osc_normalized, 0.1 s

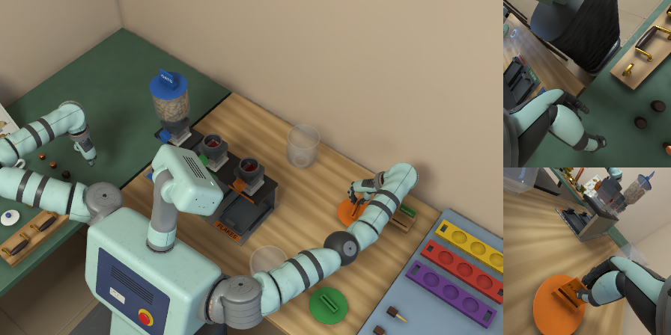R 676 -283 74, -5 3 -100, -16 99 3, 0, tips 13 33 104, 18 45 105, 3 45 105. L 291 498 123, 6 54 -84, 4 84 54, 31, tips 13 -9 104, 12 -69 105, 5 -37 62. Base. Camera -247 -555 1478, 48 35 -80, 58 -81 -1

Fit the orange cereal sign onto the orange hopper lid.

[0.000, 0.000, 0.000, 0.000, 0.000, 0.000, 1.00, 0.000, 0.000, 0.000, 0.000, 0.000, 0.000, 0.000, 0.000, 0.000, 0.000, 0.000, 0.000, 0.000, 0.000, 0.000, 0.22, 0.000, 0.000, 0.000, 0.000, 0.000, 0.000, 0.000, 0.000, 0.000, 0.000, 0.000, 0.000]
